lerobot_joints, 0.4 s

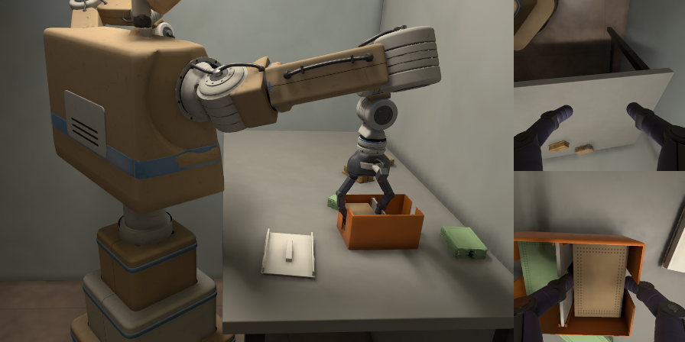R joints 124 55 -130 117 -71 10 5, 341 -376 67, -1 0 -100, -79 61 1, 57, tips 0 -37 146, 0 36 147. L joints 136 65 -115 138 -70 3 34, 374 310 176, 42 -17 -89, 60 79 13, 66, tips 0 42 146, 0 -41 147. Torso joints 439. Base. Camera -455 -868 533, 63 67 -38, 74 -68 3
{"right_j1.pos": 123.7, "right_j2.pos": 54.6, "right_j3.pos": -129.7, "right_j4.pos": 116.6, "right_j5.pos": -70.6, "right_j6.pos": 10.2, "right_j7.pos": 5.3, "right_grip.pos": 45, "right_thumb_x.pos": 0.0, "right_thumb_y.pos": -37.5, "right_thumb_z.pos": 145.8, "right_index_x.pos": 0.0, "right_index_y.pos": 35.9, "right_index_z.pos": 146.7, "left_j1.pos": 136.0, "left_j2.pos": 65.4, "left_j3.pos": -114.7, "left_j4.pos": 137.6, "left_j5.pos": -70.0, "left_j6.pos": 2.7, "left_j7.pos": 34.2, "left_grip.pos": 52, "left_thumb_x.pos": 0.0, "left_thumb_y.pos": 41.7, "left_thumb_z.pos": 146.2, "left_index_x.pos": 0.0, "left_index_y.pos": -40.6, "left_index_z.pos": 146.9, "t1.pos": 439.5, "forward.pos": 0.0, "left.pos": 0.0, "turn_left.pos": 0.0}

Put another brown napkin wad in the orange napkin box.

{"right_j1.pos": 122.4, "right_j2.pos": 55.0, "right_j3.pos": -129.9, "right_j4.pos": 116.9, "right_j5.pos": -69.5, "right_j6.pos": 8.5, "right_j7.pos": 5.4, "right_grip.pos": 33, "right_thumb_x.pos": 0.0, "right_thumb_y.pos": -33.1, "right_thumb_z.pos": 145.5, "right_index_x.pos": 0.0, "right_index_y.pos": 28.4, "right_index_z.pos": 145.7, "left_j1.pos": 136.0, "left_j2.pos": 65.4, "left_j3.pos": -114.7, "left_j4.pos": 137.6, "left_j5.pos": -70.0, "left_j6.pos": 2.7, "left_j7.pos": 34.2, "left_grip.pos": 52, "left_thumb_x.pos": 0.0, "left_thumb_y.pos": 41.3, "left_thumb_z.pos": 146.2, "left_index_x.pos": 0.0, "left_index_y.pos": -41.0, "left_index_z.pos": 146.9, "t1.pos": 439.5, "forward.pos": 0.0, "left.pos": 0.0, "turn_left.pos": 0.0}
